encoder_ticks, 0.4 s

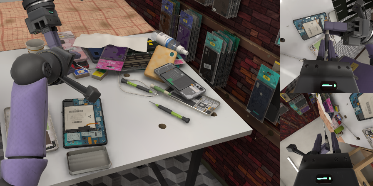R joints 61 26 -42 122 -132 66 124, 430 38 167, 56 72 -41, -46 -13 -88, 26. L joints 127 54 -103 109 -59 57 18, 403 72 186, 18 -60 -78, -56 -71 42, 9. Torso joints 201. Camera 300 -595 551, 35 73 -59, 92 -39 7
2737,2349,1573,3441,543,2794,3454,26,3495,2662,879,3285,1382,2696,2255,9,201

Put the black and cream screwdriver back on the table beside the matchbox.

2737,2358,1579,3454,549,2802,3460,26,3495,2661,880,3283,1383,2696,2255,0,201
